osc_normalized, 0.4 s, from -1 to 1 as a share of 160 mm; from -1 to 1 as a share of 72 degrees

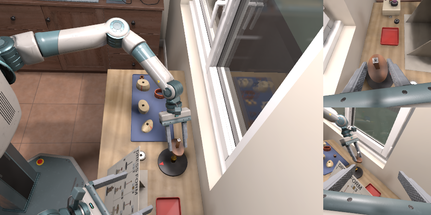R 629 -191 400, 71 55 -43, 67 -72 18, 128. L 775 94 184, 22 -57 -79, -93 -37 0, 59. Base. Camera 666 -423 1189, 2 58 -81, 99 9 8

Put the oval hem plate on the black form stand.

[0.000, 0.000, 0.000, 0.000, 0.000, 0.000, -1.00, 0.001, 0.001, -0.433, 0.000, 0.000, 0.000, 0.23, 0.000, 0.000, 0.000]
